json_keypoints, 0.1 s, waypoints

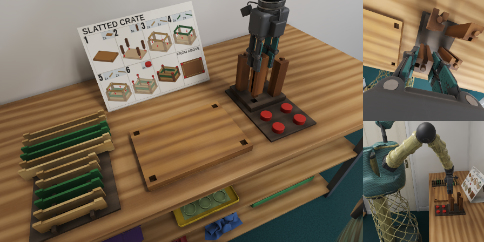R 570 -358 987, 1 0 -100, -26 -97 -1, 31. Base. Camera 213 162 1361, 60 -37 -71, -60 -79 -9
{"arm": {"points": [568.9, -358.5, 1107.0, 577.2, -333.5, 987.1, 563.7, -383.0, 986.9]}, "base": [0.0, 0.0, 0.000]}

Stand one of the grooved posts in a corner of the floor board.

{"arm": {"points": [525.1, -279.6, 1122.0, 528.6, -270.6, 1002.0, 523.5, -289.9, 1002.1]}, "base": [0.1, 0.0, 0.000]}
